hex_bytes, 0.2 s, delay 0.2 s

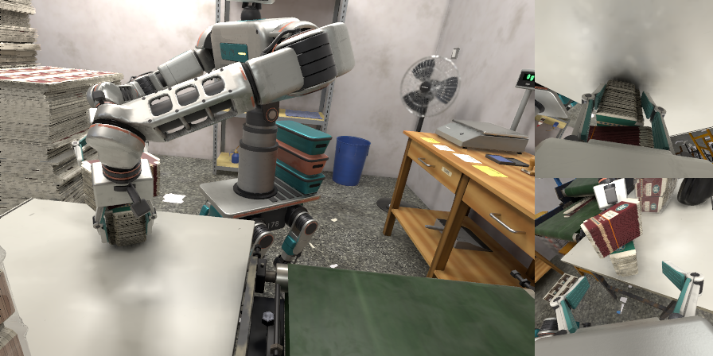R -382 305 764, 41 50 -76, -88 0 -48, 144. L -275 386 568, -18 93 33, -88 0 -48, 75. Camera 413, 3 38 92, 100 -9 0

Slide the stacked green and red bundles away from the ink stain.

80080080080080080000086980A7D67F18007E98C2
